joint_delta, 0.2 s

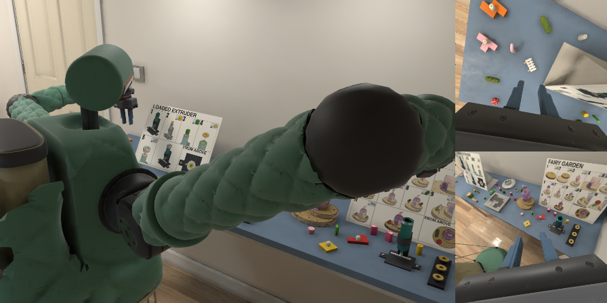R joints 8 125 -12 115 -17 45 115, 629 -474 390, 40 60 -70, 84 -55 0, 35. L joints 117 91 -112 80 90 -92 15, 600 907 175, 4 -1 -100, 42 -91 3, 30. Torso joints 578. Base. Camera -304 -910 795, 61 71 -36, 77 -64 2

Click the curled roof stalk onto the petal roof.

R499499499501499498499500 L471480489427510529460500 T502
